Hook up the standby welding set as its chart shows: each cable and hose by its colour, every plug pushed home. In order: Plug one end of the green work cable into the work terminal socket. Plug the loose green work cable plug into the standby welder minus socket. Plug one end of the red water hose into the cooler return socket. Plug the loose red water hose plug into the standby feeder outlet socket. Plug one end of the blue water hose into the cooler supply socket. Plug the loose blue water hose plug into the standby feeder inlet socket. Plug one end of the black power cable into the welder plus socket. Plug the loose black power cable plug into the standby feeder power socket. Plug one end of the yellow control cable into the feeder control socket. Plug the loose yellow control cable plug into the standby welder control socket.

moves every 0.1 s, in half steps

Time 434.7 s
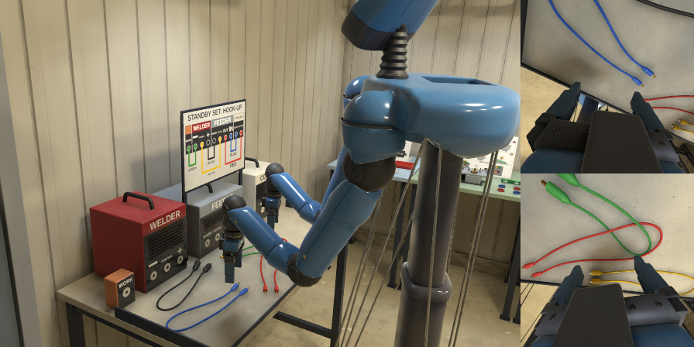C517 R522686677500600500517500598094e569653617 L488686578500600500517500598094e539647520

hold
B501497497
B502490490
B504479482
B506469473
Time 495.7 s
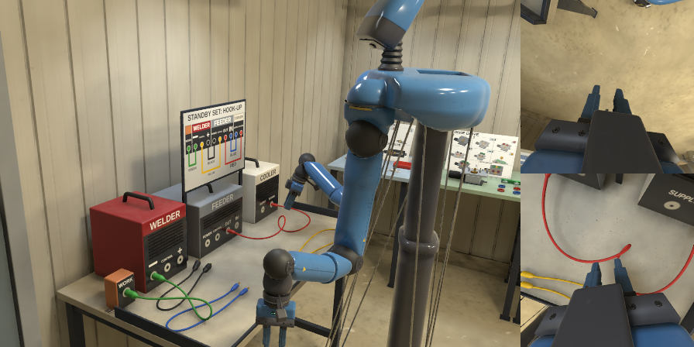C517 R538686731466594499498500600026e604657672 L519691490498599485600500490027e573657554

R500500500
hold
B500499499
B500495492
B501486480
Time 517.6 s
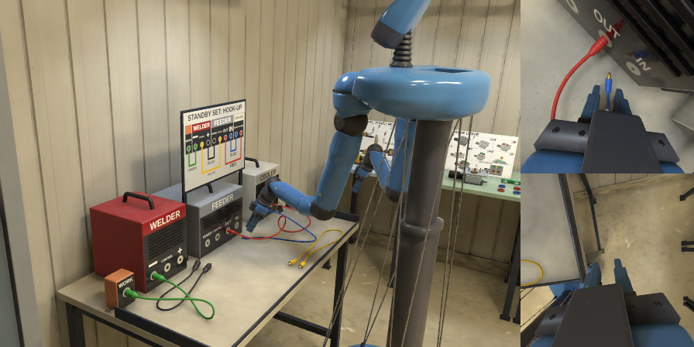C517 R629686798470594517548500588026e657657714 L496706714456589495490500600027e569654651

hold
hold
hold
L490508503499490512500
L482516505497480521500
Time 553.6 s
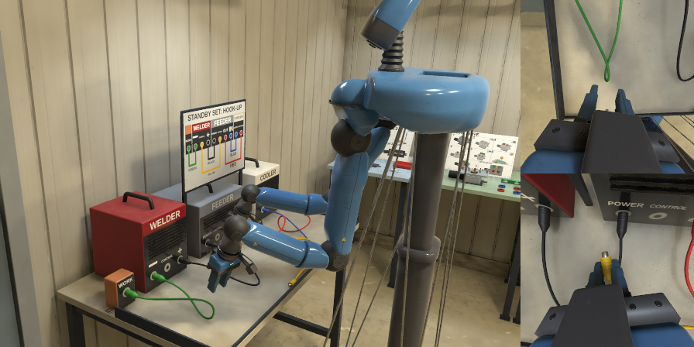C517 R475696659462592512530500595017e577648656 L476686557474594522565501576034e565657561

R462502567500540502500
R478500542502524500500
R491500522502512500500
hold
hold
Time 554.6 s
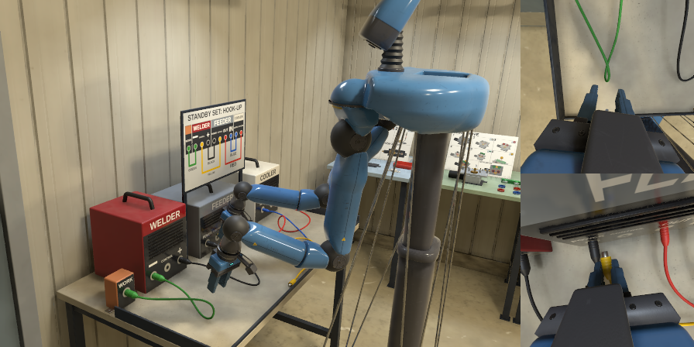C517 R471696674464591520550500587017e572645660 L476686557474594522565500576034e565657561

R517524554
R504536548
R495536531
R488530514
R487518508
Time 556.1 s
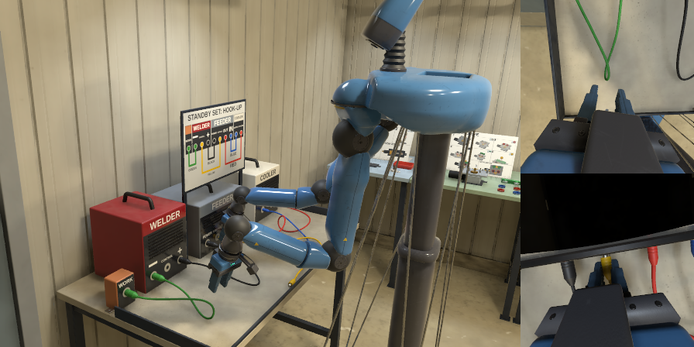C517 R470706686465592520549500587017e569643665 L477686557474594522565501576034e565657561

R500498500
R502500500
R496500503
R489500508
R483498511
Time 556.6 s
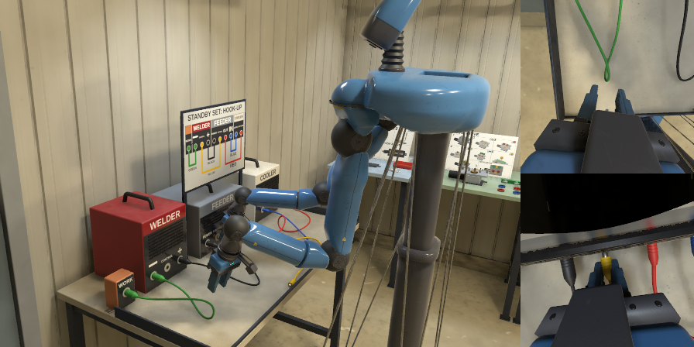C517 R470706686464591520549500587017e570644665 L476685557474594522565501576034e565657561

R478500514
R478500514
hold
hold
R489500508
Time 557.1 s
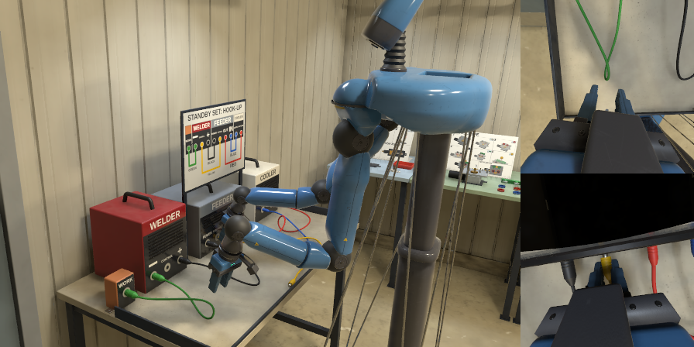C517 R470706686465592520549500587017e568643665 L477685557473594522565501576034e565657561

R498500502
R504496499
R504494497
R498494500
R491496506
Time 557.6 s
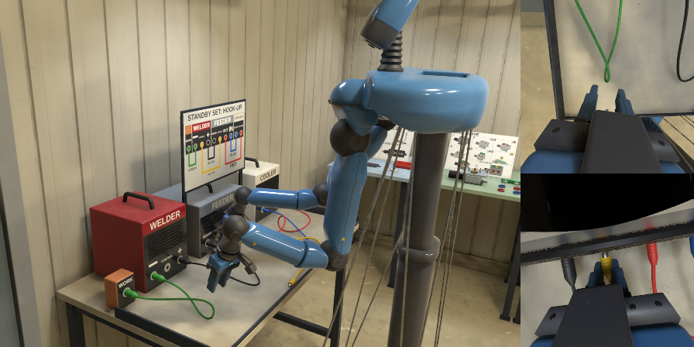C517 R470705686463591520549501587017e571644664 L476686558474594522565500576034e565657561

R483496511
R481496511
R485496510
R487496508
hold
hold
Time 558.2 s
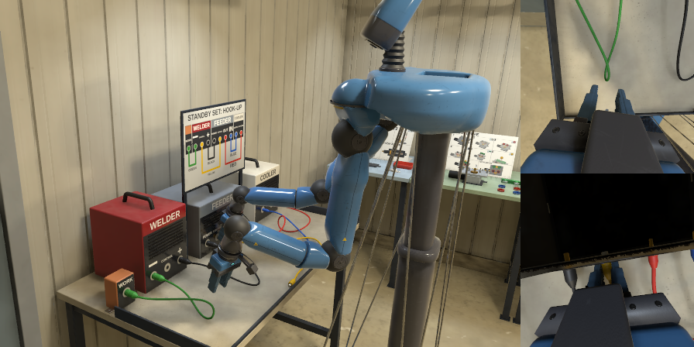C517 R469705687464591520549500587017e568642665 L477686557474594522565501576034e565657561

R480496513
R474498516
R474498516
R474498516
R478498514
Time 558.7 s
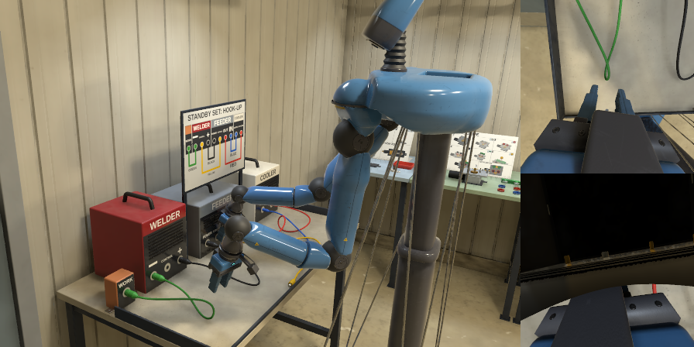C517 R468705687465592520549500587017e566641666 L477685557473594522565501576034e565657561

R485498510
R497498505
R504498499
R506498499
hold
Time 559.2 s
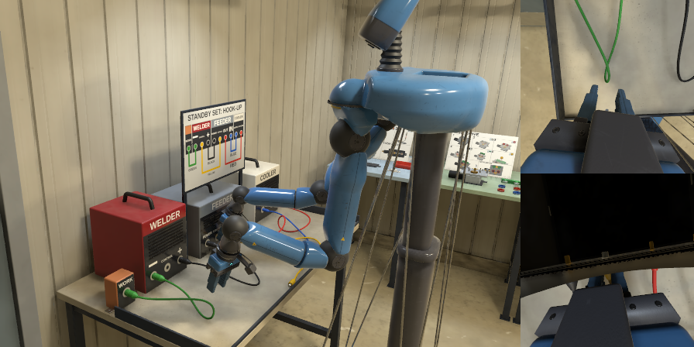C517 R468705687463591520549501587017e569643665 L476686558474594522565500576034e565657561

hold
hold
R502498500 B500500500
hold
hold
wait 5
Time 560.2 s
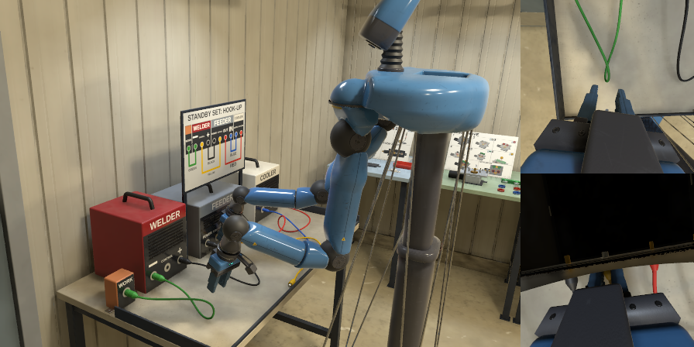C517 R468705687463591520549501587017e569643665 L476686558474594522565500576034e565657561

R500498500500500500514 L502498502500498500497
L509498509500492500500
L521500517500484500500
L536500535500470500500
L549500555500456498500
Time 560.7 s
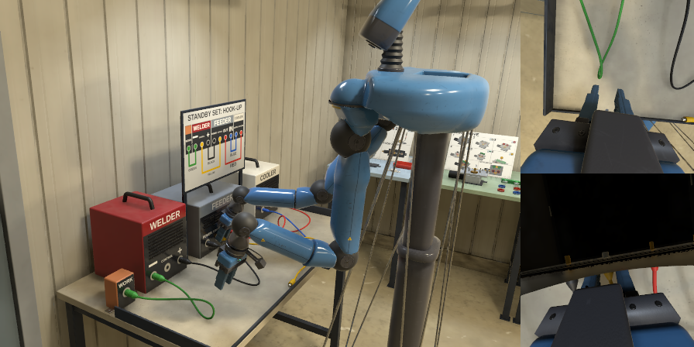C517 R468705687463591520549501587031e568643665 L482686564471594517550500586031e572658562

R502500500 L549500567498446498500
R504498499 L546498574500442498500
R508484497 L566500573502440498500
R511468494 L589502567502440498500
R515450492 L591500565502438498500
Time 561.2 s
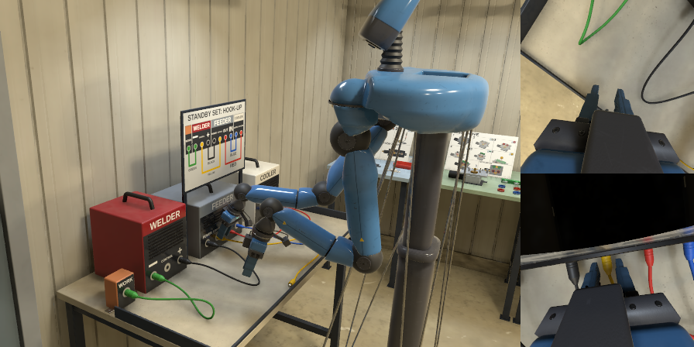C517 R470700686463591520549501587031e570644665 L501686583468595498496501600031e588656555

R519436495 L581500566502438498500
R532436509500498498500 L574500571502440498500
R548442525500496498500 L572502574504440497500
R571462541500492498500 L571500576510442498500
R594482554499490496500 L571502578516444501500
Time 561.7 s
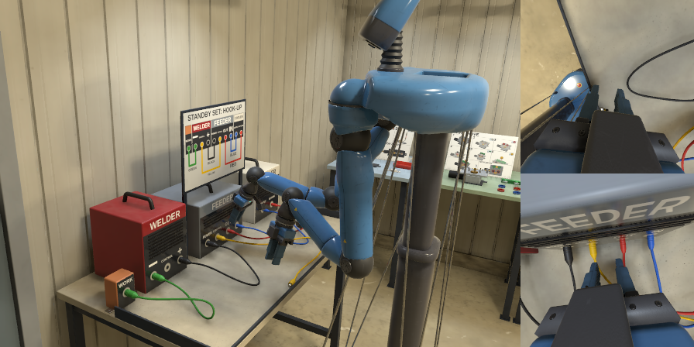C517 R484686692463591519545500589031e580649666 L521686603473595486442496581031e580656548

R606494558497490496500 L573512580521446503500
R611500560498490498500 L575524577522446499500
R611502562499490496500 L565544565515450492500
R609502562499488496500 L552562548504458487500
R609502560499488496500 L533568529492470487500
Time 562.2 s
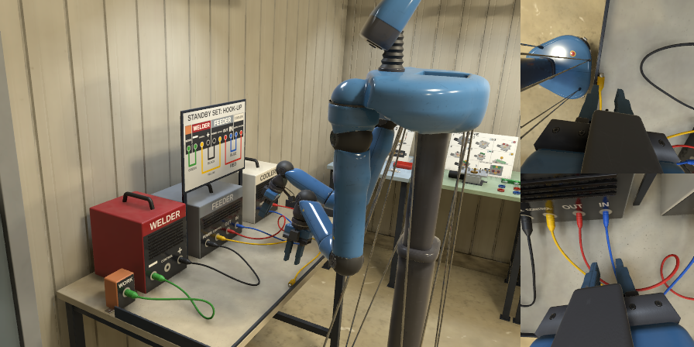C517 R514685709463592513536501593031e601656667 L539697620482597485412491547031e573657554

R609504560499490496500 L516566512484482488500
R609502562499490496500 L506550501486492490500
R611502562499488496500 L502532500491498495500
R611502560499488496500 L500516500496500499500
R609502560499490496500
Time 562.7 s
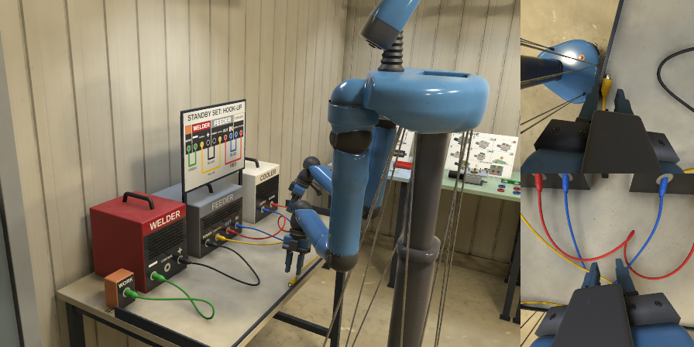C517 R542685724464593509526501597031e614657663 L540707621488596474409500542031e571658560

R602502557501490496500
R591502551501492496500
R564500536499494496500
R540500524500496498500
R520502513
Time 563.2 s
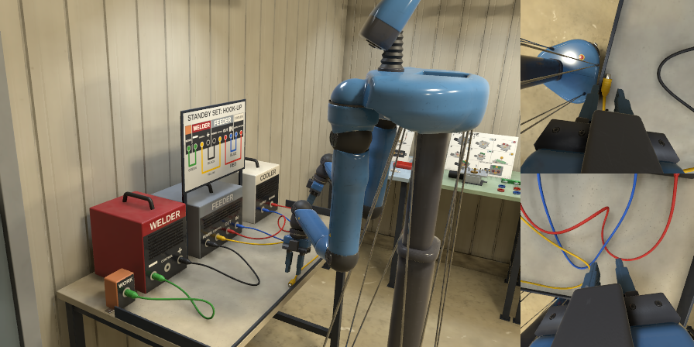C517 R563686736466594506519501598031e615657664 L540707621489596474409500542031e571658560

hold
hold
hold
L500506500491502507495
L498514500484504515500
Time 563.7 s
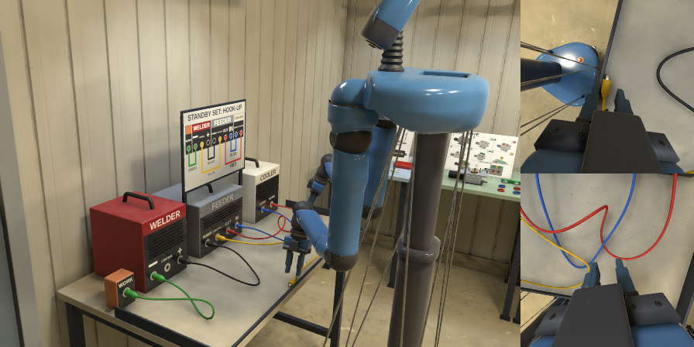C517 R563686736466594506519500598031e615657664 L540708621484594470410499543031e571658561

L500524500482502513500
L500528498485498506500
L500524498488498500500
L498516498
L490508502498500498500
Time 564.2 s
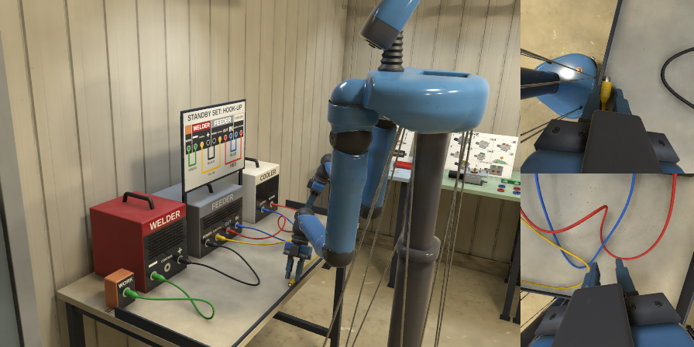C517 R563686736466594506519500598031e615657664 L539714621481590460410500543027e569657566

L481504507
L477504510
L481506507
L488512504500500502500
L496512503
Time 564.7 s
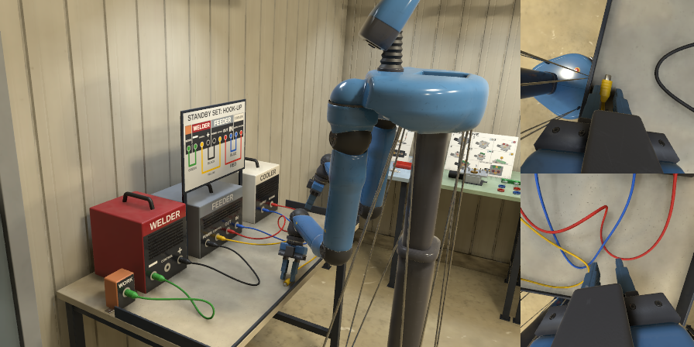C517 R563686736466594506519500598031e615657664 L535716622482589459410501543026e568657569

L502508500
L502502500
hold
hold
L497498496
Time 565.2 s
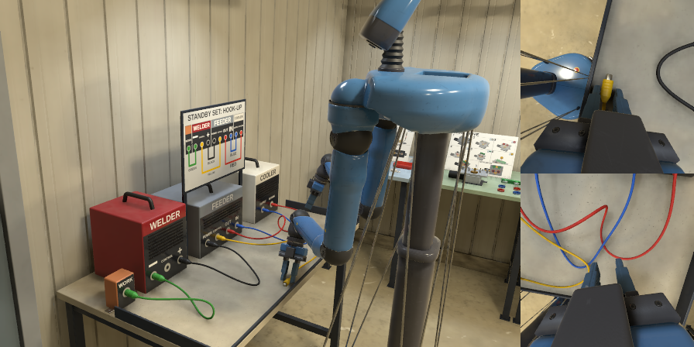C517 R563686736466594506519500598031e615657664 L535717622481589460410500543026e568657569

L497500492500500500474
L497500494
hold
hold
hold
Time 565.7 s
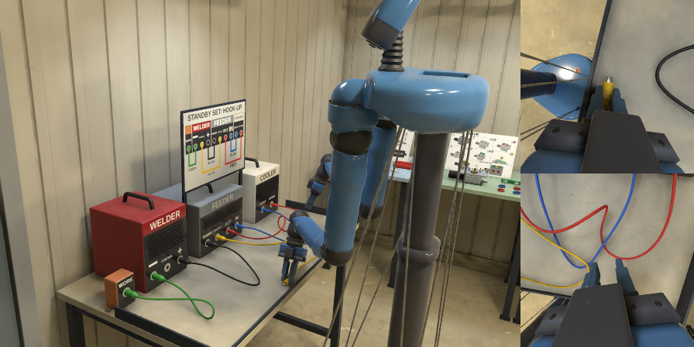C517 R563686736466594506519500598031e615657664 L535717621481589459410500543017e569657569

hold
L500498500
L500484500
L500466500502500500500
L498444502515506504500
L493426505524512508500
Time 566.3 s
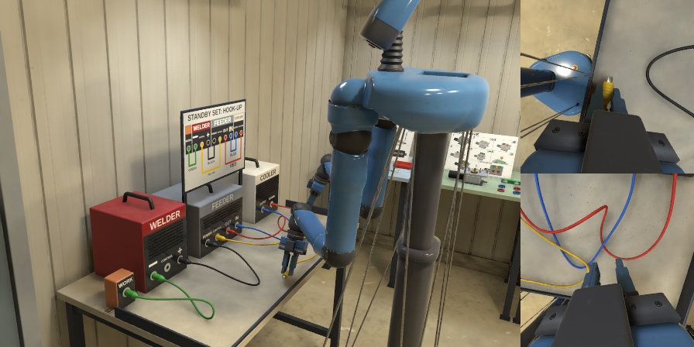C517 R563686736466594506519500598031e615657664 L534707622478592467411495546017e569657566

L475422506520520511500
L452430503507528509500
L423456502488536502500
L401480501475542496500
L389492503479548495500
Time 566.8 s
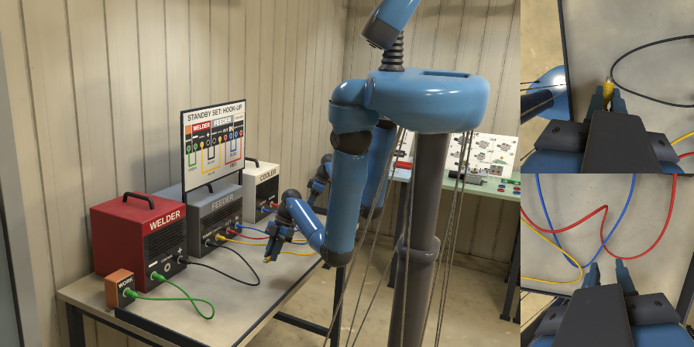C517 R563686736466594506519500598031e615657664 L518695622468591473427495569017e568657567

L384498506489556496500
L382500506496560499500
L382498506500562500500
L384498508502562500500
L384498510502562500500
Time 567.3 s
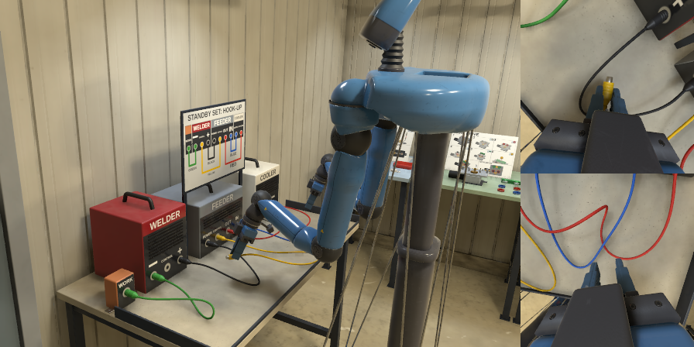C517 R563686736466594506519500598031e615657664 L486694624460591489475501597017e561656572

L382500510500562500500
L384500510500562500500
L386500510502562500500
L392500509502560500500
L414500505500548500500
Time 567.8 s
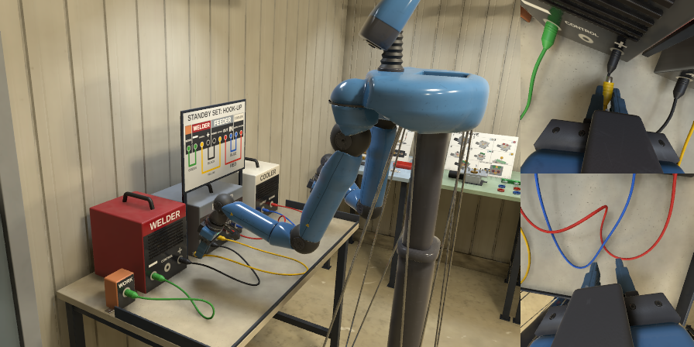C517 R563686736466594506519500598031e615657664 L452695627462591515537500593017e544652578

L438502504500536500500
L464506504500520500500
L486506502500508500500
L498504502
hold
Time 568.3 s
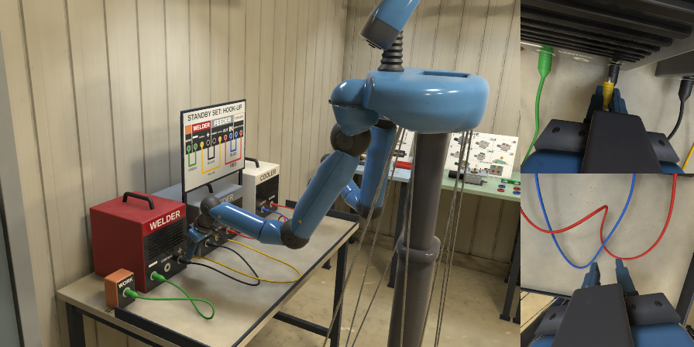C517 R563686736466594506519500598031e615657664 L445696628465591519549501587017e536649579

hold
hold
L494500489
L486500476500500502500
L476502461
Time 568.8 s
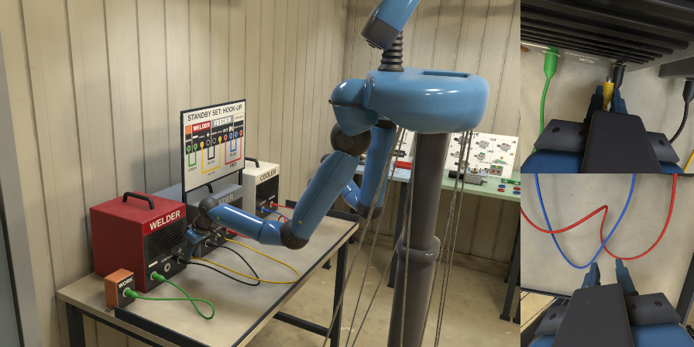C517 R563686736466594506519500598031e615657664 L443696625464591520549501587017e536649579

L466508451502500502500
L461522456502500502500
L463536469500500502500
L472538486
L480530501
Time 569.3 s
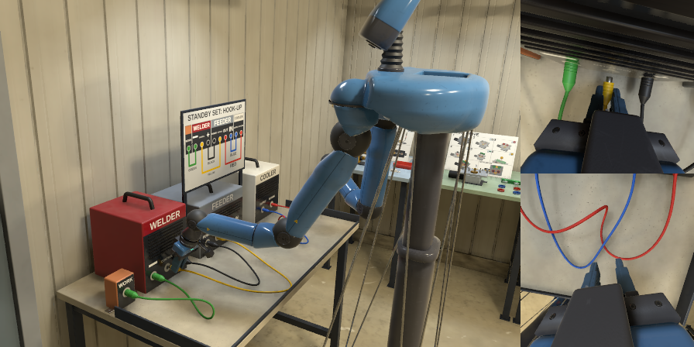C517 R563686736466594506519500598031e615657664 L433704616463591521549500587017e531647576

L487516508
L489504508
L487498508
L485498508
L480496511
